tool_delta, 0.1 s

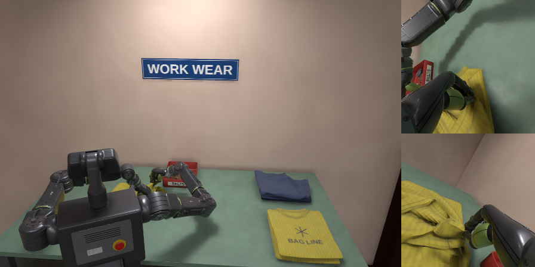R -282 924 1495, -45 89 7, -79 -43 43, 0, tips 14 36 124, 21 50 125, 6 49 125, -13 47 122, -28 49 109. L -308 929 1284, -27 96 3, -92 -25 -29, 0, tips 14 -44 124, 23 -53 126, 4 -52 126, -13 -47 122, -27 -49 109. Base. Camera 994, 0 37 93, 100 0 0

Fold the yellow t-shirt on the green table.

R499495503500500500500t504530486i498482492m499491495r500500500l500500500 L501495504500499501500t505469484i496518492m501510495r500500500l500500500 B500500500
